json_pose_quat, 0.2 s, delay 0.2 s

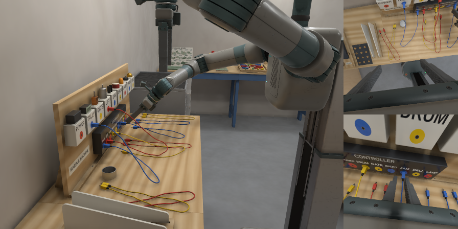R 769 -225 98, 71 0 -71, 0 -100 0, 24. L 531 227 457, 0 0 -100, 0 -100 0, 128. Base. Camera 439 1114 583, 8 -95 -31, -100 -8 1
{"right": {"position": [0.769, -0.225, 0.098], "rotation": [0.001, -0.924, 0.001, -0.382], "gripper": 0.024}, "left": {"position": [0.531, 0.227, 0.457], "rotation": [0.000, -1.000, -0.001, 0.001], "gripper": 0.128}, "base": [0.000, 0.000, 0.000]}

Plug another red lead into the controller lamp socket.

{"right": {"position": [0.739, -0.171, 0.055], "rotation": [0.000, -0.924, 0.005, -0.382]}, "left": {"position": [0.532, 0.228, 0.456]}}
